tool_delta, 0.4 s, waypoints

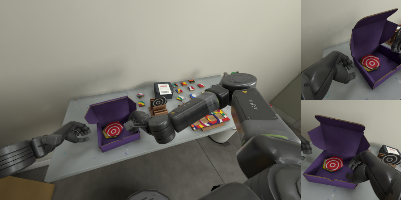R -86 458 299, -48 88 3, -21 -15 97, 16, tips 15 31 125, 21 63 125, 4 62 125, -12 63 122, -28 65 109. L -278 464 256, 42 88 23, 23 14 -96, 16, tips 15 -32 125, 21 -63 125, 4 -62 125, -12 -62 122, -28 -65 109. Base. Camera 545, 1 69 73, 100 -2 0

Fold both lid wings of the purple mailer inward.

R462521455497502518496t500502500i500498500m500498500r500498500l500500500 L495489471511498470492t500493498i500503499m500502499r500501500l500502500 B500500500
